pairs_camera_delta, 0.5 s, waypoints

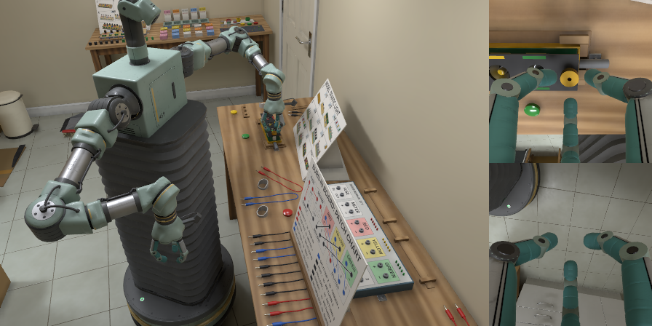R -216 277 1187, 2 82 57, -9 57 -81, 35, tips 0 -25 147, 22 13 147, -22 13 147. L 136 -161 1797, 4 81 58, 62 44 -65, 37, tips 0 27 147, 23 -13 147, -23 -13 146. Base. Camera 1016, -4 -81 -58

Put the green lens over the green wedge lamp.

R: position x=+0 y=+0 z=+0 grip=-1 index index_x=+0 index_y=+0 index_z=+0 middle middle_x=+0 middle_y=+0 middle_z=+0 | L: position x=+2 y=+15 z=+12 rotation rx=+0.0 ry=+0.1 rz=+0.0 grip=+1 thumb thumb_x=+0 thumb_y=+0 thumb_z=+0 index index_x=+0 index_y=+0 index_z=+0 middle middle_x=+0 middle_y=+0 middle_z=+0 | base forward=+0 left=+0 turn_left=+0.0
